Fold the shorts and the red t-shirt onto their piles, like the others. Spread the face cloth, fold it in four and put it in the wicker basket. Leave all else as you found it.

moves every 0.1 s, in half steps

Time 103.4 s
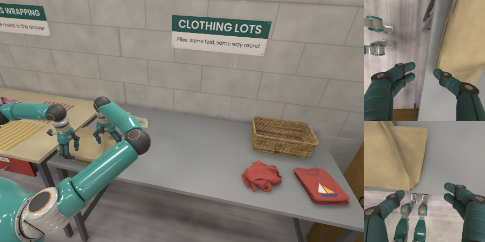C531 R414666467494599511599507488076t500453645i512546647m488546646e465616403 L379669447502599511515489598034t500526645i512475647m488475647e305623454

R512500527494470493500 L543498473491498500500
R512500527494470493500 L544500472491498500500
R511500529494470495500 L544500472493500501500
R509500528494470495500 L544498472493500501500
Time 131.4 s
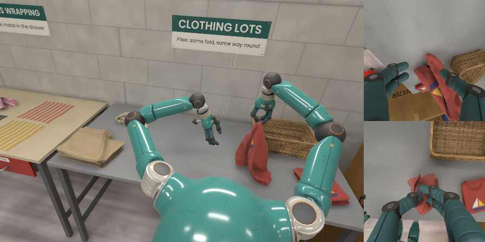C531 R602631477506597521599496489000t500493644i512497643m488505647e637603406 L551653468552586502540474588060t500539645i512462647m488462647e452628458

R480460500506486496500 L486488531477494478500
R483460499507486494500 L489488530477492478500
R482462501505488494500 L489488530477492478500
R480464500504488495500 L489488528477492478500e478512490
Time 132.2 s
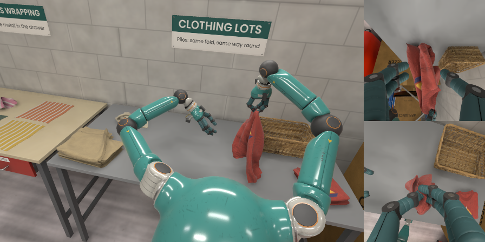C531 R594616477508595531599489507000t500493644i512497643m488505647e631596406 L547647481576563483525496597060t500539645i512462647m488462647e443636454

R489482499503492497500 L500494515488496488500
R492488498 L499496511491498491500
R496494498503498499500 L500498504495498496500
hold
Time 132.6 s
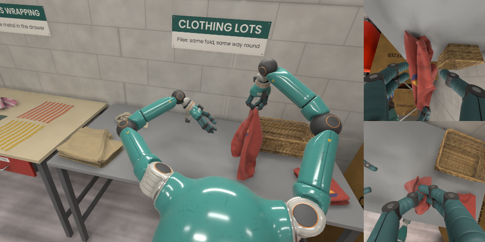C531 R593614477508594534599488510000t500493644i512497643m488505647e629595406 L547646483580557481523500597060t500539645i512462647m488462647e443638454

L500500500
hold
hold
hold
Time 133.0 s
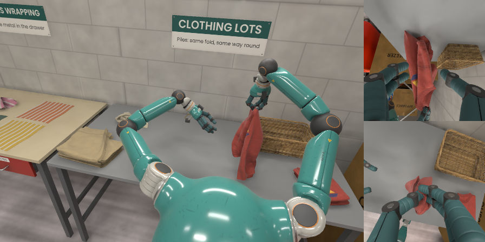C531 R593614477508594534599488510000t500493644i512497643m488505647e629595406 L547646483580558481523500597060t500539645i512462647m488462647e443638454

hold
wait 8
R500496500499494497500 L503500499
R500492500500490496500 L503498499499500497500
R500488500499484493500 L503496497498500495500
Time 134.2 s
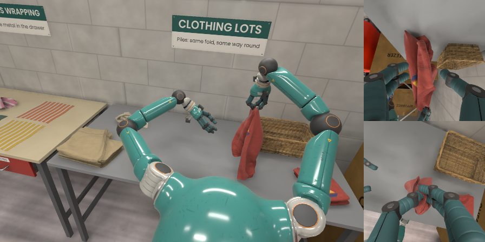C531 R593613477508594534598486514000t500493644i512497643m488505647e629594406 L548646482580557481523500597060t500539645i512462647m488462647e443638454

R500488500500480491500 L506494496498500495500
R500486500501478489500 L506494496498500495500
R500486500501476489500 L506494496499500493500
R498484499500476491500 L506494496499500493500
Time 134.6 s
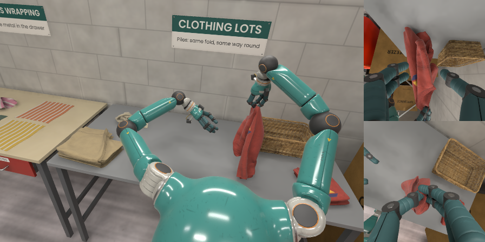C531 R593610477510593535593479530000t500493644i512497643m488505647e628593405 L549645482583553481523500597060t500539645i512462647m488462647e442639454

R498484499500478491500 L506494496499500493500
R500484500501478489500 L508494497
R500486500501478489500 L506494496498500495500
R500486500501478489500 L506494496499500493500
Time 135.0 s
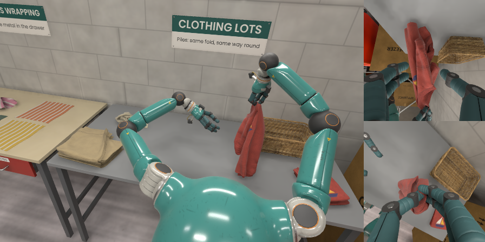C531 R593607477511592537585472545000t500493644i512496643m488505647e627592405 L551643481585549480523501597060t500539645i512462647m488462647e442640454

R500486500501478489500 L505496498499500493500
R498486499501476489500 L505494498499500493500
R500486500500476491500 L506494496498500495500
R500484500498478490500 L506494496498500495500
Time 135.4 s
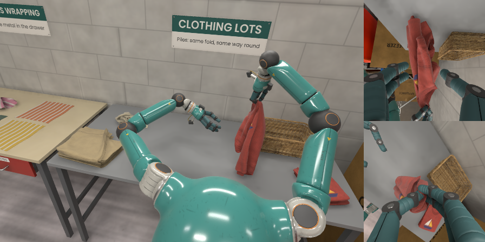C531 R593604477511591540573466559000t500493644i512496643m488505647e626591405 L552642480587545480523500597060t500539645i512462647m488462647e442641454

R500484500499478488500 L508494497499500493500
R500486500501478489500 L506494496499500493500
R500486500501478489500 L506494496498500495500
R501486498501478489500 L506494496498500495500
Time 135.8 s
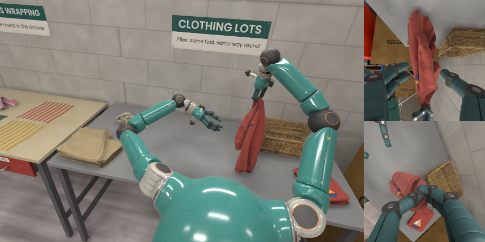C531 R593601477512590541559460570000t500493644i512496643m488505647e625590404 L553640479589540479523501597060t500539645i512462647m488462647e442643454

R500486500500478491500 L506494496499500493500
R500486500500478491500 L506496496
R498486499501478489500 L508496497500500496500
R500484500501476489500 L508494497499500493500
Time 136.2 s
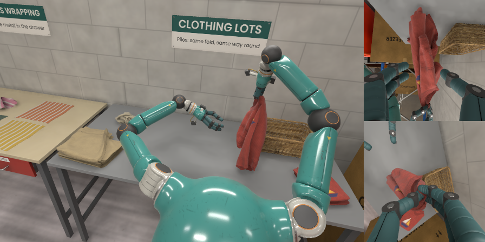C531 R593598477512589543543456579000t500493644i512496643m488505647e624589404 L555639479591537479523500597060t500539645i512462647m488462647e442644454

R500484500501478489500 L506494496499500493500
R500488500500480491500 L505494498498500495500
R500490500499484493500 L505496498498500495500
R500492500500488496500 L503498499
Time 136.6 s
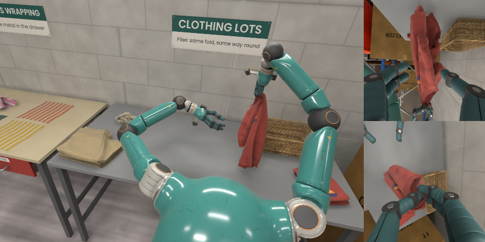C531 R593595477511589545528454584000t500493644i512496643m488505647e623588403 L556638478592532478523500597060t500539645i512462647m488462647e442645454

R500494500502490496500 L501498498
hold
hold
hold
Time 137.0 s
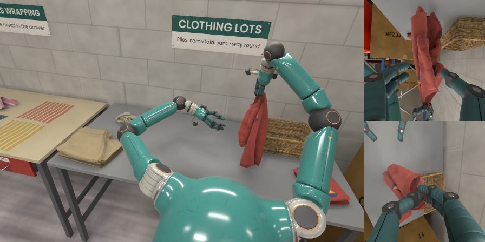C531 R593594477510588546523453585000t500493644i512496643m488505647e624588403 L557638478592532478523500597060t500539645i512462647m488462647e442645454

hold
hold
hold
hold
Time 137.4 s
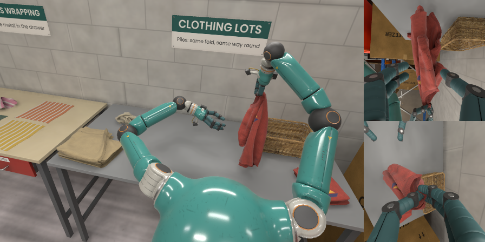C531 R593594477511588546523453585000t500493644i512496643m488505647e624588403 L557638478592532478523500597060t500539645i512462647m488462647e442645454

hold
hold
R498498495501500498500 L504496500500506500500t500495501i500505500m500505500
R498498490e505492489 L508492497500512500500
R497496483503500499500 L512488497500518500500i500505500m500505500
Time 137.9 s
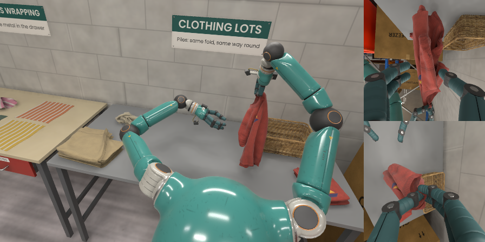C531 R593594475511588547523452585000t500493644i512496643m488505647e624587402 L557637477591532473529500596053t500536646i512466647m488466647e445646456

R497494479505500498500 L517484497500522500500t500498499
R496494480507500499500 L519484498502524501500t500492498i500507499m500507499
R496494480506500501500 L519484498502524501500t500496499i500502499m500503499
R494492480504500500500 L517482497500524500500t500500501m500501500
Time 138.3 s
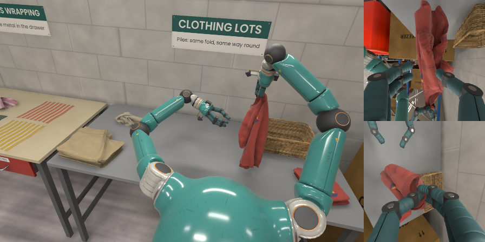C531 R592593471512585551523448582000t500493644i512496643m488505647e628586399 L561633476584532457546500589043t500530645i512470646m488471646e456646461

R495492478505500498500 L518482495499524502500t500503501i500498500m500498500
R495494478505498498500 L518484495501524503500
R495494478505498498500 L520484496502522501500
R496494480505500498500 L519484498500522500500
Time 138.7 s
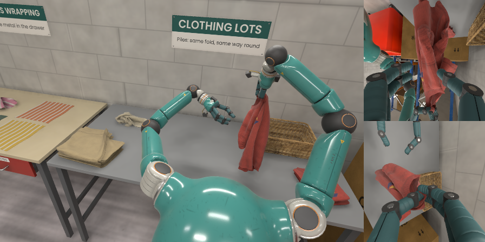C531 R591591466513583555521444580000t500493644i512496643m488505647e631585396 L565629475575533443561500579047t500533646i512469646m488469646e468643464

R494494480506500501500 L517484497500524500500
R494494480506500501500 L517484497501524503500
R497494479505500498500 L520482496501524503500
R496494480503500497500 L517484497502520501500
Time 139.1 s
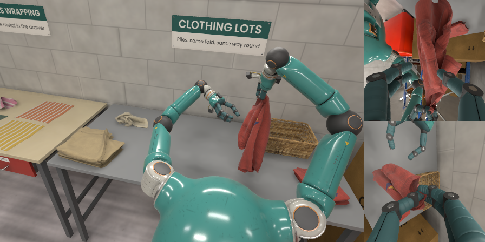C531 R590590462514580558521440577000t500493644i512496643m488505647e633585394 L568625474563534430574500567047t500533646i512469646m488469646e483638466

R496496485503500499500 L512488497502516501500
R496496489503500499500 L508490497500514500500
R499496493 L508494497500510500500
R500498496502500501500
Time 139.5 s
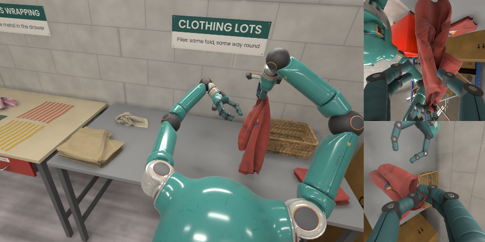C531 R589589460514579560521439576000t500493644i512496643m488505647e634584392 L570624473556534425580500560047t500533646i512469646m488469646e493634465

hold
hold
hold
hold
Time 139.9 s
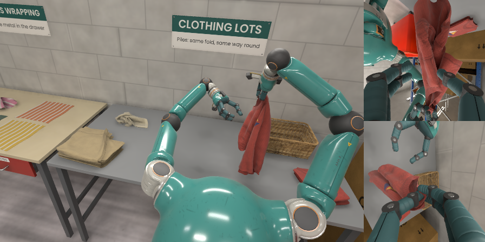C531 R589589460514579560521438576000t500493644i512496643m488505647e634584392 L570624473556535425580500560047t500533646i512469646m488468646e493634465

L500498500
hold
hold
hold
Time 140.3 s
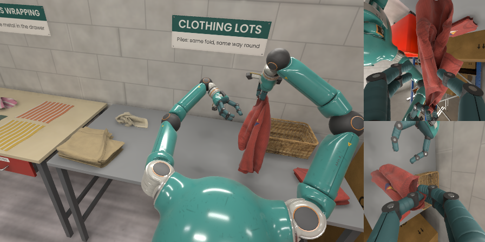C531 R589589460514579560521438576000t500493644i512496643m488505647e634584392 L570624473557535425580500560047t500533646i512469646m488468646e493634465

hold
hold
hold
hold
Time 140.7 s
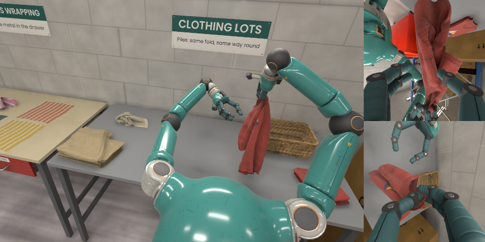C531 R589589460514579560521438576000t500493644i512496643m488505647e634584392 L570624473557535425580500560047t500533646i512469646m488469646e493634465

hold
hold
L505504498
L512510492
L517514486
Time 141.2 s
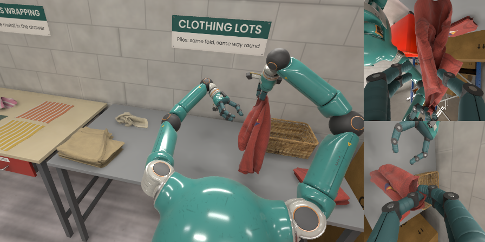C531 R589589460514579560521438576000t500493644i512496643m488505647e634584392 L571625473556535425580500560047t500533646i512469646m488469646e493635465

L522516481
L523516480
L523516480
L522514477
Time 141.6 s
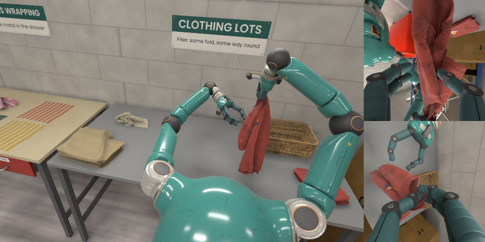C531 R589589460514579560521438576000t500493644i512496643m488505647e634584392 L576628468557535425580500560047t500533646i512469646m488469646e493638465

L522514477
L519512478
L514508480
L509506484
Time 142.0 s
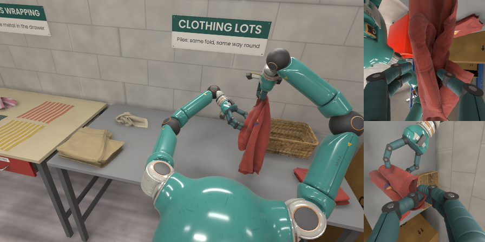C531 R589589460514579560521438576000t500493644i512496643m488505647e634584392 L580630463556535425580500560047t500533646i512469646m488469646e493641466

L507504490
hold
L501500498
hold
L500500500
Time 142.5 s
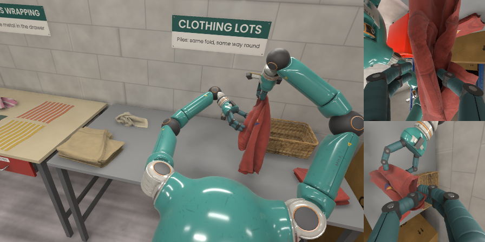C531 R589589460514579560521438576000t500493644i512496643m488505647e634584392 L581631462557535425580500560047t500533646i512469646m488468646e493641466

Lt500496500i500504500m500504500
L503502499t500495500m500505500
L505502498t500495500i500504500
L507502499t500495500i500504500m500505500
L505500498t500495500i500504500m500505500
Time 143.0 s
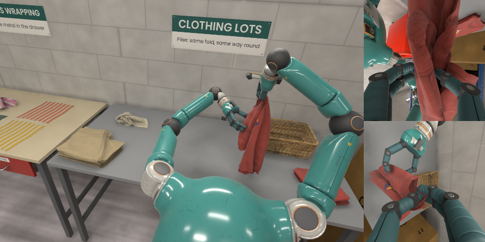C531 R589589460514579560521438576000t500493644i512496643m488505647e634584392 L582631462557535425580500560038t500528646i512473646m488473646e493641466

L503500499t500495500i500504500
Lt500495500i500504500m500505500
Lt500495500i500504500m500505500
Lt500495500i500504500
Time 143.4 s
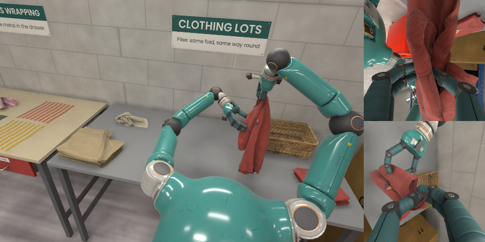C531 R589589460514579560521438576000t500493644i512496643m488505647e634584392 L582631462557535425580500560027t500522646i512477646m488479646e494641466

Lt500495500i500504500m500505500
Lt500495500i500504500m500504500
Lt500495500i500504500m500504500
Lt500495500i500504500m500505500
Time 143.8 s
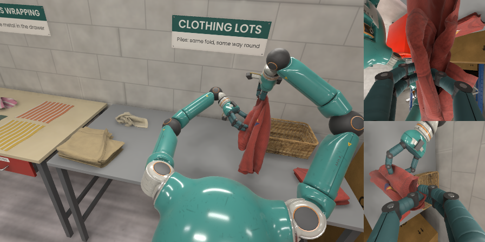C531 R589589460514579560521438576000t500493644i512496643m488505647e634584392 L582631462557535425580500560016t500516646i512482646m488484646e494641466

Lt500495500i500504500
Lt500495500i500504500m500505500
Lt500495500i500504500m500505500
Lt500495500i500504500m500505500
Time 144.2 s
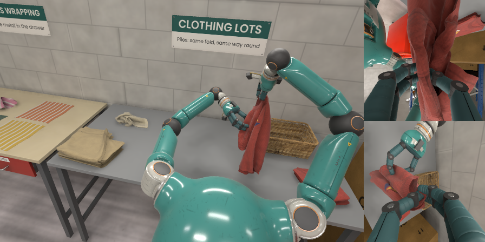C531 R589589460514579560521438576000t500493644i512496643m488505647e634584392 L582631462557535425580500560006t500510646i512486646m488489647e494641465

Lt500495500i500504500m500505500
Lt500495500i500504500m500505500
Lt500495500i500504500m500505500
Lt500494500i500504501m500506500
Lt500495499i500505500m500507499
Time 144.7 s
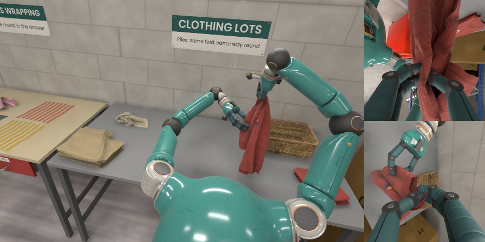C531 R589589460514579560521438576000t500493644i512496643m488505647e634584392 L582631462557535425580500560000t500506647i512490647m488492648e494641466

Lt500498499i500506500m500508499
Li500507499m500504498
Lt500497498i500508499
Lt500490496i500506497m500509496
Lt500480490i500513493m500516493
Lt500472483i500520488m500523488
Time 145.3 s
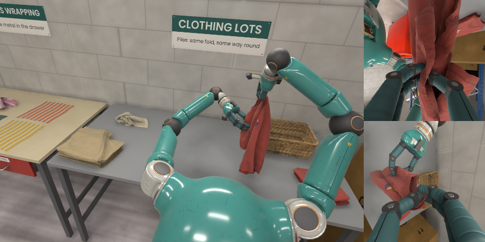C531 R589589460514579560521438576000t500493644i512496643m488505647e634584392 L582631462557535425580500560000t500506647i512494648m488495648e494641465

Lt500470481i500522488m500524487
Lm500524487
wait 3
R502500501501498503500 L495498502504496502500
R504502500500498504500 L489494506509492504500
R505504498500498509500 L482488510517486506500
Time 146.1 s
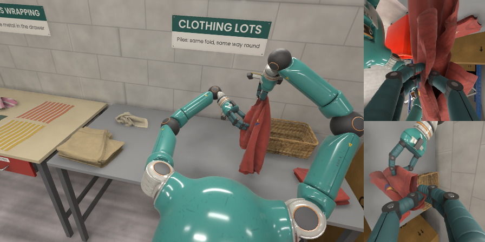C531 R590589460512579560521439576000t500493644i512496643m488505647e635585392 L581631462558538428578499563000t500506647i512494647m488495648e491640466

R506504501500496513500 L477484512523480506500
R506504501500496513500 L474482513523478506500
R506504501500494513500 L474480513523478506500
R506504501500494513500 L474478513523478508500
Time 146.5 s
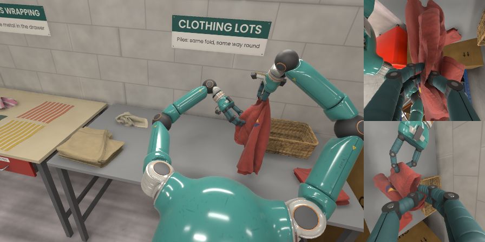C531 R590590460502579561525441576000t500493644i512496643m488505647e640588391 L576627465566552446567491573000t500506647i512494647m488495648e481634465

R505506502500496513500 L473478510523480508500
R504506502499496513500 L473476510523480506500
R504504502500496513500 L473476512523478506500
R504504502500496513500 L472474509523478508500
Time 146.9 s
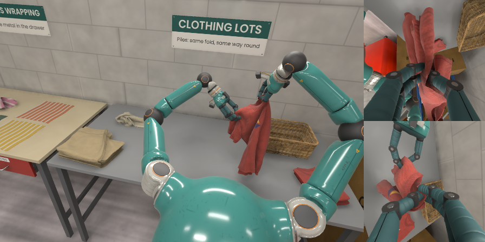C531 R591591460492579561528443577000t500493644i512496643m488505647e644591390 L571623468570563467555480581000t500506647i512494647m488495648e472626463

R504506502500496513500 L473474507523480508500
R503506503500494513500 L473474507525480507500
R503506503500494513500 L473474507525478507500
R503506503500496515500 L473472507523478508500
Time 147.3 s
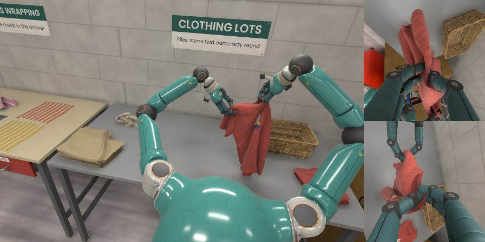C531 R592593461482577561531446578000t500493644i512496643m488505647e648594389 L564617471570571492543468584000t500506646i512494647m488495648e464619460

R501506503500496513500 L472470505523480508500
R501506503500496513500 L470470504523480508500
R501506503500494513500 L470472504523478508500
R501506503500494515500 L472470503520480509500e485466480
